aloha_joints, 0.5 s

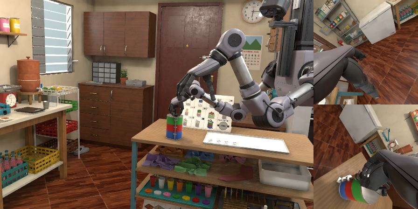R joints 26 20 95 6 -83 -4, 587 -443 967, -1 -26 -97, 100 -4 0, 23, tips 15 27 124, 22 65 125, 5 65 125, -12 43 56, -28 40 50. L joints 57 26 95 27 -115 3, 592 425 1214, 0 0 -100, -100 0 0, 96, tips 15 12 123, 26 -105 124, 5 -106 125, -16 -106 122, -40 -102 103. Torso joints 789. Base. Camera 742 1396 1357, -1 -98 -18, -100 0 4
[0.994, 0.461, 1.661, 0.479, -2.000, 0.045, 1.00, 0.015, 0.012, 0.123, 0.026, -0.105, 0.124, 0.005, -0.106, 0.125, -0.016, -0.106, 0.122, -0.040, -0.102, 0.103, 0.456, 0.348, 1.651, 0.106, -1.456, -0.072, 0.24, 0.015, 0.027, 0.124, 0.022, 0.065, 0.125, 0.005, 0.065, 0.125, -0.012, 0.043, 0.056, -0.028, 0.040, 0.050, 0.789, 0.000, 0.000, 0.000]

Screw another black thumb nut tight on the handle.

[0.995, 0.461, 1.660, 0.477, -2.000, 0.043, 1.00, 0.015, 0.012, 0.123, 0.026, -0.105, 0.124, 0.005, -0.106, 0.125, -0.016, -0.106, 0.122, -0.040, -0.102, 0.103, 0.551, 0.633, 1.465, 1.081, -1.530, -1.135, 0.31, 0.014, 0.024, 0.124, 0.022, 0.069, 0.125, 0.005, 0.069, 0.125, -0.012, 0.041, 0.060, -0.028, 0.039, 0.053, 0.789, 0.000, 0.000, 0.000]
